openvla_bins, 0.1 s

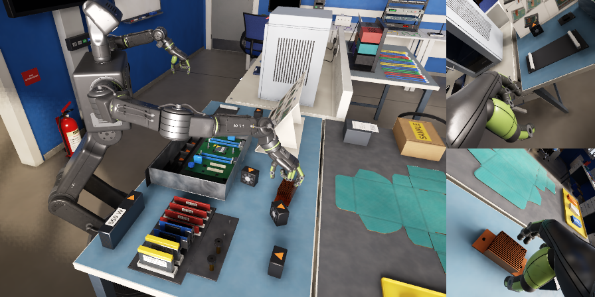R 223 110 1059, -3 84 55, 92 23 -31, 70, tips 15 4 124, 24 89 125, 6 89 125, -10 40 66, -22 39 60. L -232 -423 1616, -3 83 56, -100 -5 3, 37, tips 15 -11 124, 15 -83 125, 6 -44 74, -10 -40 66, -21 -39 59. Base. Camera 745, 3 -83 -56

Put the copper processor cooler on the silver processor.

132 129 129 129 130 130 187 128 128 128 128 128 128 128 128 128 128 128 128 128 128 128 128 128 128 128 128 128 100 128 128 128 128 128 128 128 128 128 128 128 128 128 128 128 128 128 128
